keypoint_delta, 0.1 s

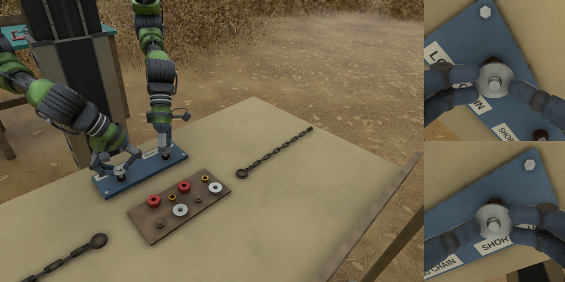R -247 503 519, 4 100 1, -96 4 -27, 24, tips 0 -21 129, 12 21 131, -12 21 131. L -134 503 617, 0 100 -4, 8 -4 -100, 24, tips 0 21 129, 12 -21 131, -12 -21 131. Base. Camera 1411, 2 60 80, 100 -3 0

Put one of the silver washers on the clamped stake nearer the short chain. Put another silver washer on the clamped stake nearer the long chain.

R500517500485500496514499504t500510495i500492496m500492496 L500517500498501515501500485t500490495i500508497m500508496 B500500500
